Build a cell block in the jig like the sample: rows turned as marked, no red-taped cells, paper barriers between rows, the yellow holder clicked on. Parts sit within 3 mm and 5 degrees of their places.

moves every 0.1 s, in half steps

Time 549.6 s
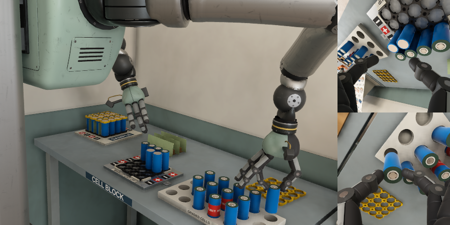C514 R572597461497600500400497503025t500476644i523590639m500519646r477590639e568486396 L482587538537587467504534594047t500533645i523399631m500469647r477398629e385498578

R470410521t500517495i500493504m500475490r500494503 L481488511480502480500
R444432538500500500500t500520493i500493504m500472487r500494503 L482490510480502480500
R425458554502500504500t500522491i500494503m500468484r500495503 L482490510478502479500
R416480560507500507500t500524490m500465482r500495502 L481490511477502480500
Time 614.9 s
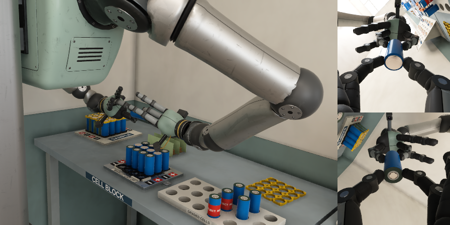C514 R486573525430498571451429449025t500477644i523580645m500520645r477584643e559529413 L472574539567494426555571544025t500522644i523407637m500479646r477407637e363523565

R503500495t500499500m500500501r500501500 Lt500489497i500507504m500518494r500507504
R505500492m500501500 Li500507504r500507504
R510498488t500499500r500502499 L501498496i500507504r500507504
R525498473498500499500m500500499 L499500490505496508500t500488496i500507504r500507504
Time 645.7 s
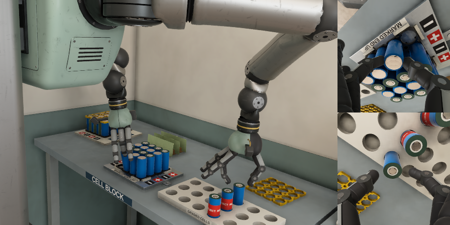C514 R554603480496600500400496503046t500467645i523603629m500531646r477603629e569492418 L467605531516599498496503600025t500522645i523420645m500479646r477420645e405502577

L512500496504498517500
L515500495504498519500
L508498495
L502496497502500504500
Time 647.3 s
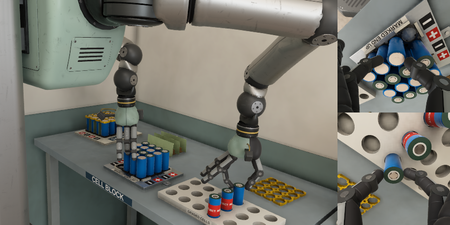C514 R554606480497600500400497503029t500476645i523603629m500523647r477603629e569493419 L470601530506600501495500600034t500527645i523420644m500475647r477420644e418500575

Rt500505499m500493498r500499501 L496454502494500494500t500508500i500486492m500492500r500484490
Rt500515495i500497502m500479492r500495504 L494462506484502487500i500486492
Rt500524490i500494505m500466483r500494505 L493470510479502481500t500502500i500488491r500488491e405488517
Rt500526488i500494505m500463480r500494505 L491474513476502478500i500491493r500491493e395490511
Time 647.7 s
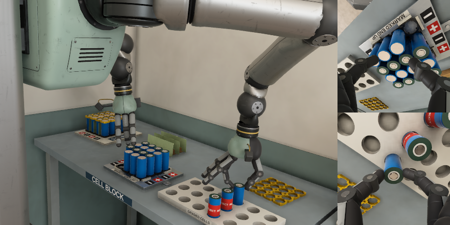C514 R554607480497600500400497503025t500478645i523599632m500521646r477598633e569493419 L469594531516598489496512599046t500533645i523403634m500469647r477403633e405496578

Rt500526488i500494505m500462480r500494505 L491476513476502478500i500493494e392500504
R498496499i500494505r500494505 L492478512476502478500e400504497
R498480499t500525489i500493505r500493505 L492482512476502478500
R498452499i500493505r500493504 L494482513476502478500i500498498r500499499
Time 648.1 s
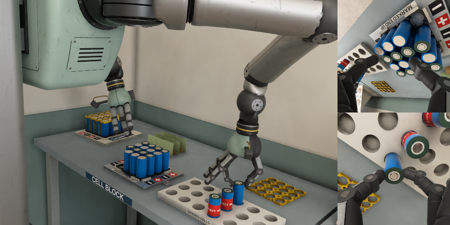C514 R554604480497600500400497503025t500478644i523591638m500521646r477591639e569493419 L468589534532590471501530595047t500533645i523400632m500468647r477398630e382496578

R497424501e502456489 L493484515476502478500i500497497
R497404501i500496502r500494504 L493486515478502476500
R481404511i500498501r500493504 L493486515478502476500
R454418527499500502500 L493486515476502478500i500496497
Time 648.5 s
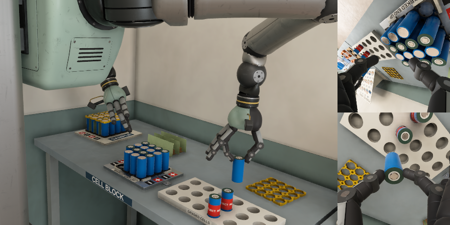C514 R551584482497600501400497503025t500478644i523587641m500521646r477583643e569483416 L467585537546577456509545589047t500533645i523400631m500468647r477398629e367498574

R434444539505498508500i500496502r500497501 L492488516476502478500
R431470541518500516500r500498501 L492490516476502478500i500498498
R436486537525500524500r500498501e504514469 L494488513476502478500
R445492529528500527500i500497502r500497501e503520459 L496486509476502478500
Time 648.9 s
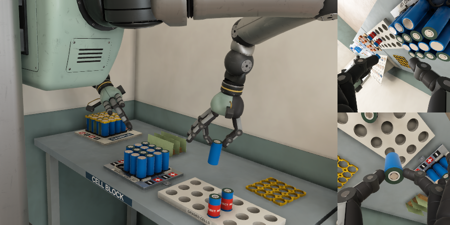C514 R537578491484598513401484501025t500478644i523583643m500521646r477580644e569482416 L466583540556559442520558579047t500533645i523397629m500468647r477398629e360500571

R450492525528500527500e501524458 L495488511478502479500
R454492523529500526500e503526452 L495488511478502479500
R458494525530500527500i500500499r500499500e500530452 L494488513476502478500
R459494523529500528500 L494488513476502478500
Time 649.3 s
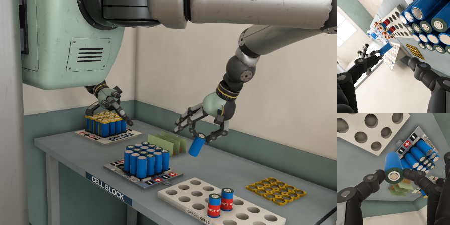C514 R526577498465588533407465495025t500478644i523581644m500521646r477577645e569488406 L466580543563538433531567567047t500533645i523397629m500468647r477398629e359502570

R460494522528502527500 L497486512476502478500
R460494522529502526500i500497501 L500484512476500478500
R460494522530500527500 L503484507476500478500
R461496520530500527500 L509486497478502479500
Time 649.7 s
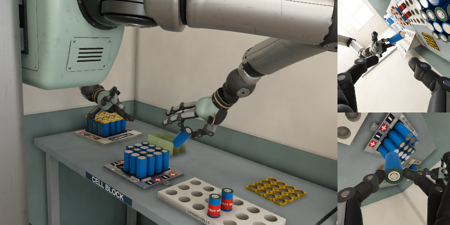C514 R517576503449570550416448486025t500478644i523579644m500521646r477577645e568495398 L466576545567514427544572555047t500533645i523397629m500468647r477398629e360508569

R461496520529500526500 L514488490481502481500
R461496520529500526500 L516492486482502484500
R460496522529502526500 L515496484487500487500
R457496522529502526500 L515498481493500493500
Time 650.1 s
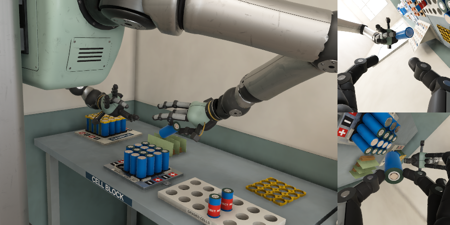C514 R508575509438547563427437474025t500478644i523578645m500521646r477577645e566503396 L470574543567499426552572546047t500533645i523397629m500468647r477398629e364516568

R454496523529500526500 L511498486
R454496523529500526500e493548526 L505500492498500499500
R452496526529500526500
R449496531529500526500 L498498499
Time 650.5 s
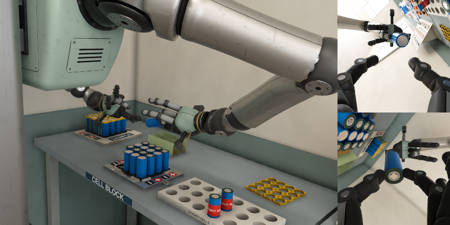C514 R497573515431520569440430460025t500478644i523578645m500521646r477577645e564514400 L471574541567497426553572545047t500533645i523397629m500468647r477398629e365518568

R449498534525500524500
R454500534522502521500
R460500532516502515500
R464498529511500509500
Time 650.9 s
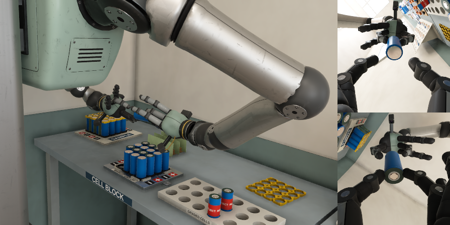C514 R488573523429499571450429450025t500478644i523578645m500521646r477577645e560527409 L471574541567497426553572545047t500533645i523397629m500468647r477398629e365518568

R477498521
R490498508
hold
L499498497
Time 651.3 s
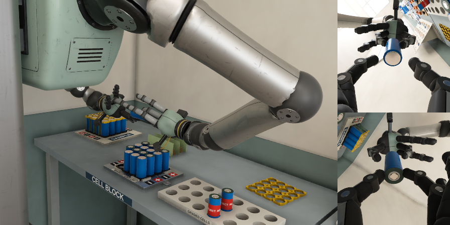C514 R485573526429498571451429449025t500478644i523578645m500521646r477577645e558530412 L471574541567497426553572545047t500533645i523397629m500468647r477398629e365518568

hold
R499498497502500501500
L499498497t500499500m500502500
L505498489496498495500t500495500m500505500
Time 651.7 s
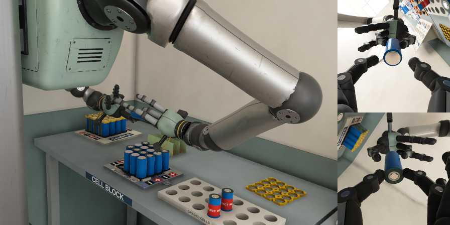C514 R485573525429498571451429449025t500478644i523578645m500521646r477577645e558530412 L471574541567497426553572545046t500533645i523397629m500469647r477398629e365518568

L509498482493498493500
L506500483494500494500t500495500m500505500
L504498491t500495500m500505500
L503498495t500495500m500505500
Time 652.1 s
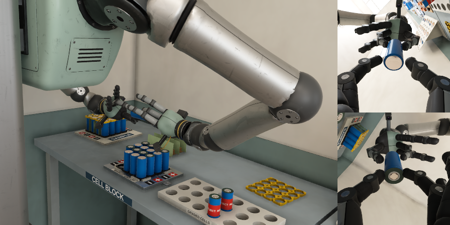C514 R485573525429498571451429449025t500478644i523578645m500521646r477577645e558530412 L472574539567492426556571542034t500527645i523397629m500475647r477398629e366521567

Lt500495500m500505500
Lt500495500m500505500
Lt500499500m500501500
Lt500491497i500503502m500515495r500502502
R499498497 Lt500482493i500506505m500529487r500506505
Lt500474489i500506505m500538480
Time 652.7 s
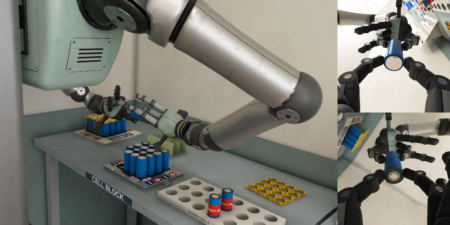C514 R485573525429498571451430449025t500478644i523578645m500521646r477577645e558530412 L473574539567492426556572542027t500523645i523400631m500479646r477399631e366521567

Lt500475489i500506505r500506505
Lt500474489i500506505m500537481r500506505
Lt500475489i500507505r500507505
Rt500519493m500470486 Li500507504m500537480r500507505
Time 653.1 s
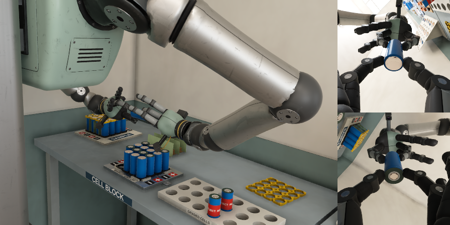C514 R485573525429498571451430449025t500478644i523578645m500521646r477577645e558530412 L473574539567492426556572542025t500522644i523407637m500479646r477407637e366521567

R501498496t500507498m500489497 Li500507504r500507504
R502498494t500499500m500500501 Li500507504r500507504
R504498493m500501500 Li500507504r500506503
R509500489 L497498498502500501500i500507504r500506503
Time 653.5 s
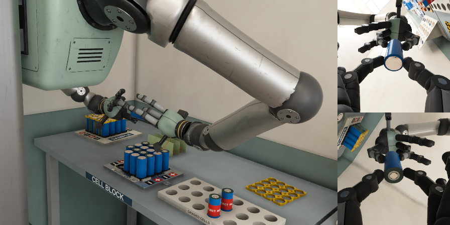C514 R486573525429497571451430449029t500476645i523578645m500522647r477577645e558530411 L473574539567492426556572542025t500522644i523416642m500479646r477415642e366521567

R525500476498500499500t500500499m500500499 L492500497507498507500
R538500463495500497500t500498500i500502499m500503500r500502499 L488502497516498513500i500504502r500505502e492462512
R546502463488502490500t500493500i500512494m500507500r500512494 L483504496522498517500
R547504471479502481500t500491501i500514492m500509500r500514493 L483504496526498522500
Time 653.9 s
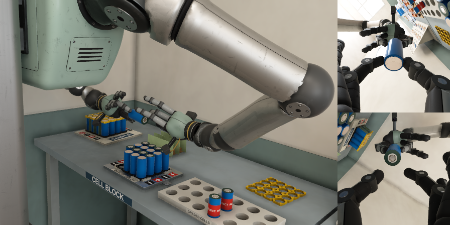C514 R493574519430504571448429452033t500474644i523581643m500525647r477580644e561524404 L470575539568505427549571551025t500522644i523421645m500479646r477421644e363514569

R545504482475502476500i500514492r500517490e524438482 L482504495527498525500
R542506487473502475500i500513491r500513491e521440490 L482504498530498524500
R539506492472502477500i500511492r500511492 L482504498530500524500
R538506493472502477500r500507494 L483502496530500524500
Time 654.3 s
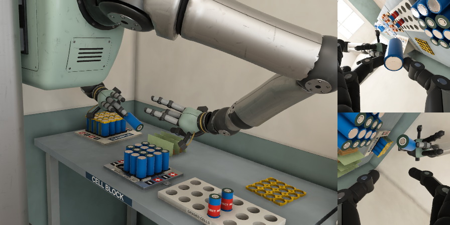C514 R503576516434530569435431468046t500468645i523599633m500531647r477598633e565512401 L467578539566533432535566567025t500522644i523421645m500479646r477422645e358504569

R537504495473502475500 L486500496530498524500
R535504494473502475500i500502498r500501499 L486502496529498526500
R532504495472502477500i500501499r500504496 L489502495527498525500
R532506495472502477500r500504496 L489502495528498523500
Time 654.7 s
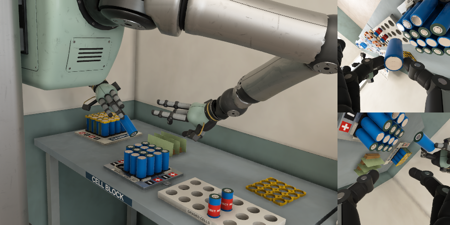C514 R511578515443555562423439483046t500467645i523601630m500532647r477600632e567504402 L464579538558559444522555580025t500522644i523421645m500479646r477422645e355498569

R531506496472500477500i500502498r500504496 L489504495530498524500
R531504496470500476500e508460546 L489506495530498524500
R531504496471502474500e507460552 L490506493527498525500
R531506496473502475500e504462553 L492508495527496525500
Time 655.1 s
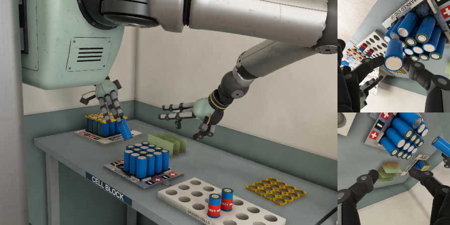C514 R519580514456576548412452496046t500467645i523601631m500532647r477600632e569496411 L461581538546579460512539591025t500522644i523421645m500479646r477422645e358496570

R531508496472502477500 L492508495530498524500e550488523
R533506497473502475500 L492510495530498524500
R533508497473502475500 L493514493530498524500
R534508496472502477500 L495516492527498525500
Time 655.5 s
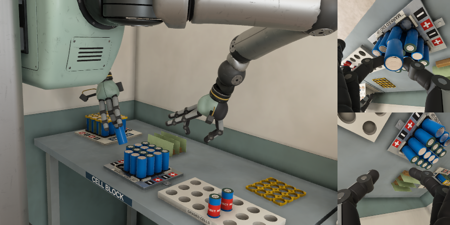C514 R527582513472591531405469505046t500467645i523601631m500532647r477600632e568488424 L459585538531593480505519598025t500522644i523421645m500479646r477422645e370494575

R535508497472502477500 L497522493526498522500
R537510495473502475500 L499532494523498520500
R539510495473502475500 L502550494516498513500
R542510494475502476500 L507564497e540530500
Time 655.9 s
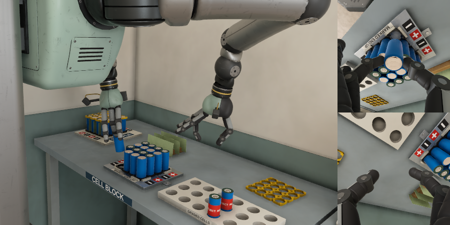C514 R536584512489599512401488512046t500467645i523601631m500532647r477600632e565483438 L459593537518598497502503600025t500522644i523421645m500479646r477422645e388497578

R544510495479502481500 L504558498
R545512493485502486500 L504540498
R542510491493500493500 L502520497
R535510490497500498500
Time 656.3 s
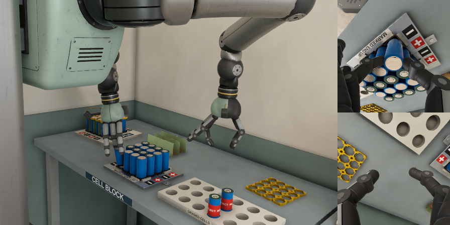C514 R546587511500600500401500513046t500467645i523601631m500532647r477600632e562482446 L460603538518598497502503600025t500522644i523421645m500479646r477422645e391502578

R522506493
L499498497
R498498499 L498498499
R498498499
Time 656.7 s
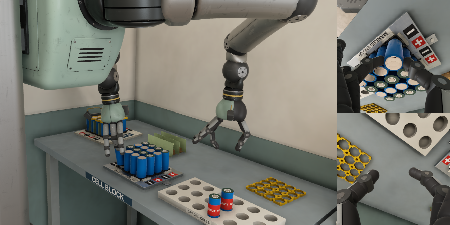C514 R549588510500600500401500514046t500467645i523601631m500532647r477600632e563483445 L460603537518598497502503600025t500522644i523421645m500479646r477422645e391502578

hold
hold
hold
L499496497
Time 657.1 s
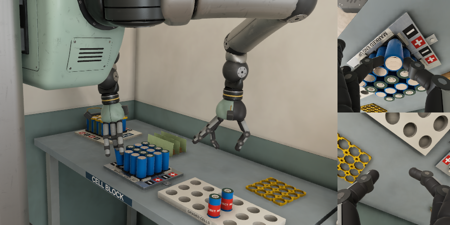C514 R549588510500600500401500514046t500467645i523601631m500532647r477600632e563483445 L460603537518598497502503600025t500522644i523421645m500479646r477422645e391502578

hold
hold
hold
L504504498498500499500
L508510498
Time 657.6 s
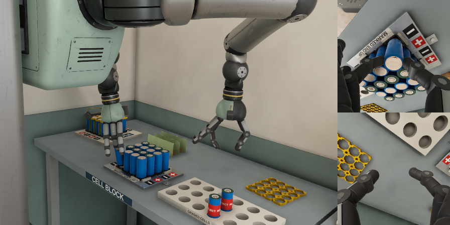C514 R549588510500600500401500514046t500467645i523601631m500532647r477600632e563483445 L461603537518598496502503600025t500522644i523421645m500479646r477422645e391502578

L507510500499500497500
L503504499
L497502498
L493500496
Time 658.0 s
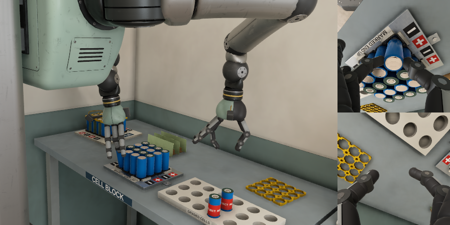C514 R549588510500600500401500514046t500467645i523601631m500532647r477600632e563483445 L462605538519598496502504600025t500522644i523421645m500479646r477422645e391503578

L497500498501500506500
L504500498501500510500
L511500498500500514500
L514500497501500517500
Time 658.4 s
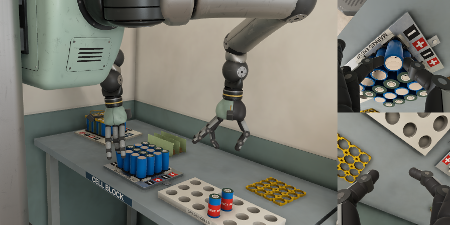C514 R549588510500600500401500514046t500467645i523601631m500532647r477600632e563483445 L462605537513599496502504600025t500522644i523421645m500479646r477422645e397503578

L511498498501500513500
hold
hold
hold
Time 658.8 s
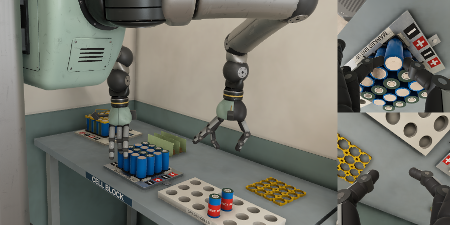C514 R549588510500600500401500514046t500467645i523601631m500532647r477600632e563483445 L463605537507600497501503600025t500522644i523421645m500479646r477422645e403503577

hold
L498498499
L498500499
hold
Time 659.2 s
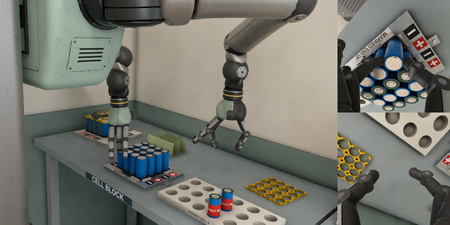C514 R549588510500600500401500514046t500467645i523601631m500532647r477600632e563483445 L463605537507600497501503600025t500522644i523421645m500479646r477422645e403503577

hold
L498498499
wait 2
L499498497t500487496m500520493
L498498496t500501500m500501500
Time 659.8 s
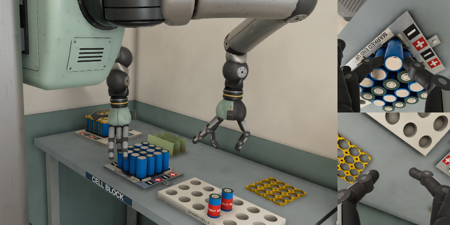C514 R549588510500600500401500514046t500467645i523601631m500532647r477600632e563483445 L463606537507600496501503600026t500523644i523421645m500479646r477422645e403503577

L498498496m500499500
L498496496
L499492497t500501500
L499484497m500500499
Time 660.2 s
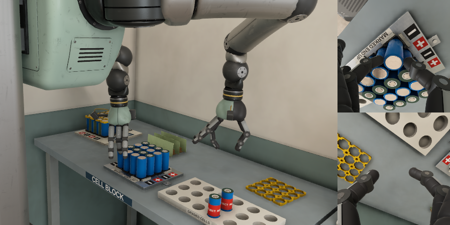C514 R549588510500600500401500514046t500467645i523601631m500532647r477600632e563483445 L463605537507600497501503600030t500525645i523421645m500477647r477422645e403503577

L499468497t500505500i500498499m500496500r500498499
L498454499t500509500i500488493m500492500r500488494
L498448499t500508500i500486492r500483491
L498452499t500505500i500486492m500495500
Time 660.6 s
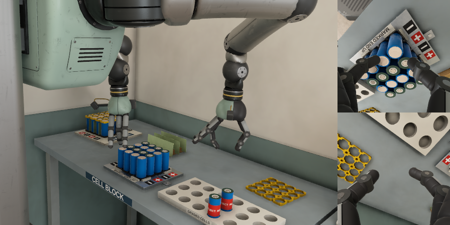C514 R549588510500600500401500514046t500467645i523601631m500532647r477600632e563483445 L463595537508600497501503600044t500532645i523410639m500470646r477408638e402498578

L498470499i500488491r500488491
Li500490492r500494495
Li500495496
Lr500496497
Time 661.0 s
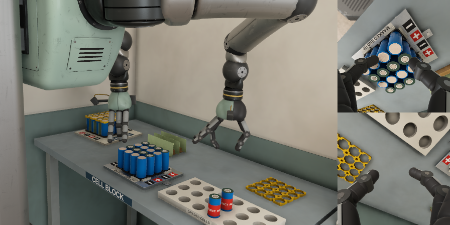C514 R549588510500600500401500514046t500467645i523601631m500532647r477600632e563483445 L463593537507600497501503600046t500533645i523402633m500469646r477403634e402496578

Li500496496
Li500497497 B507500500
Li500497497r500496497 B519499500
B530499500
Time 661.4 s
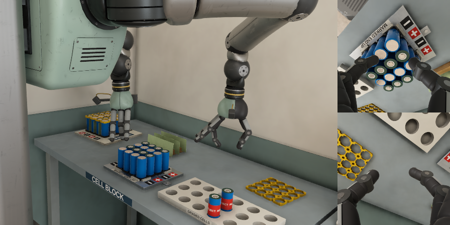C514 R552587513500600500401500514046t500467645i523601631m500532647r477600632e565483448 L466592540508600497501503600046t500533645i523401632m500469646r477398630e404496581

B534499500
B530499500
B519499500
Li500496496r500498498
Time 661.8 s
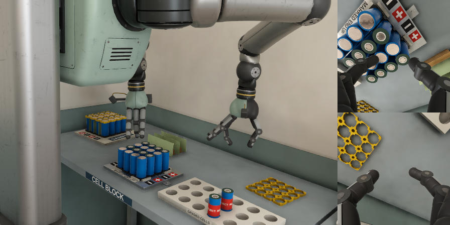C514 R562589524499600499401499514046t500467645i523601631m500532647r477600632e574483457 L476594550507600496501504600046t500533645i523401632m500469646r477399631e413496590

hold
hold
hold
hold
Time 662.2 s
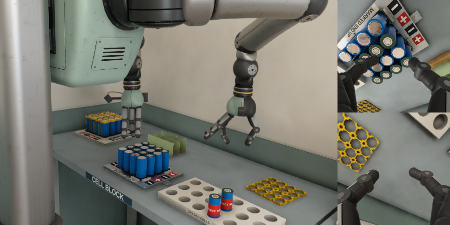C514 R559587520500600501401500514046t500467645i523601631m500532647r477600632e574483456 L473592547508600497501503600046t500533645i523400632m500469646r477399631e413496589

hold
hold
hold
hold
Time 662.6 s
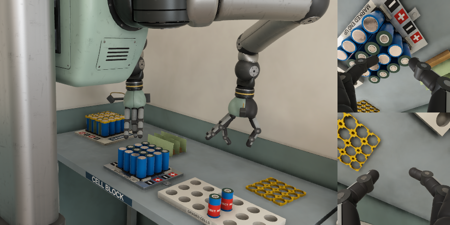C514 R561588522500600500401500514046t500467645i523601631m500532647r477600632e574483457 L475593549507600496501504600046t500533645i523400632m500469646r477399631e413496590

hold
L509502520500508500500
L520504542499518502500
L524506551498526503500
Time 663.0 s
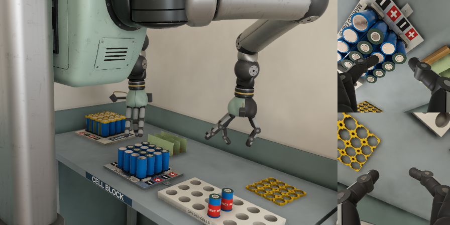C514 R560588522500600500401500514046t500467645i523601631m500532647r477600632e574483457 L477593554506600495510504599046t500533645i523400632m500469646r477399631e413496590

L525506554499532504500
L523504553499534504500
L523502549499534504500
L523504546501534503500
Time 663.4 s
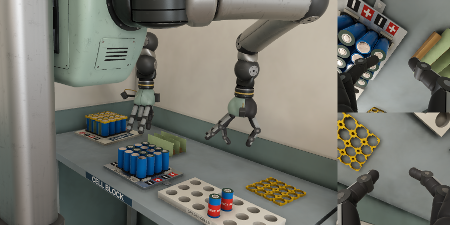C514 R560588522500600500401500514046t500467645i523601631m500532647r477600632e574483456 L482595566501600493535506593046t500533645i523400632m500469646r477399631e416495589

L519504544501532503500
L511502526499520502500
hold
hold
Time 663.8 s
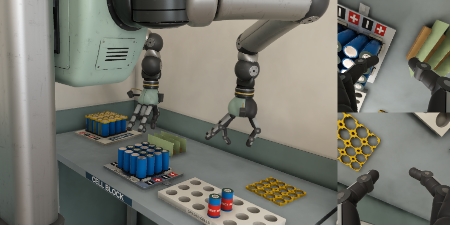C514 R560588522500600500401500514046t500467645i523601631m500532647r477600632e574483456 L485595571499600492546507588046t500533645i523400632m500469646r477399631e420494589

hold
L504506512502506501500t500499500i500497497m500501500r500498498
L511516526502512501500t500495500m500505500
L516520534499518502500t500492500m500508500
